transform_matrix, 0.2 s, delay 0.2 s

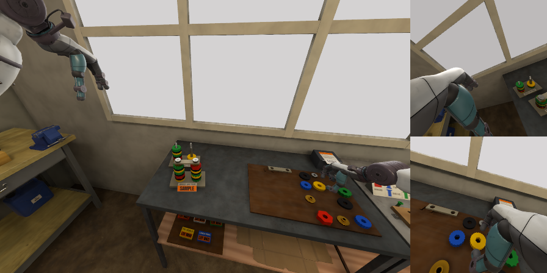R 754 -544 69, 6 29 -95, 98 -20 0, 34, tips 23 21 139, 23 96 140, 9 55 93. L 669 461 530, 0 0 -100, -99 -17 0, 119, tips 22 14 152, 30 -130 154, 6 -130 154. Base. Camera 171 9 662, 85 9 -52, 10 -99 0
right matrix: 0.192 0.980 0.061 0.754 0.935 -0.201 0.292 -0.544 0.298 0.001 -0.954 0.069; gripper: 0.034; thumb: 0.023 0.021 0.139; index: 0.023 0.096 0.140; middle: 0.009 0.055 0.093
left matrix: 0.171 -0.985 0.003 0.669 -0.985 -0.171 0.000 0.461 0.001 -0.003 -1.000 0.530; gripper: 0.119; thumb: 0.022 0.014 0.152; index: 0.030 -0.130 0.154; middle: 0.006 -0.130 0.154
base: 0.000 0.000 0.000

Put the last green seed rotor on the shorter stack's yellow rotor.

right matrix: 0.249 0.965 0.081 0.731 0.924 -0.262 0.280 -0.629 0.291 0.005 -0.957 0.060; thumb: 0.023 0.020 0.139
left matrix: 0.171 -0.985 0.002 0.669 -0.985 -0.171 0.000 0.461 0.000 -0.002 -1.000 0.530
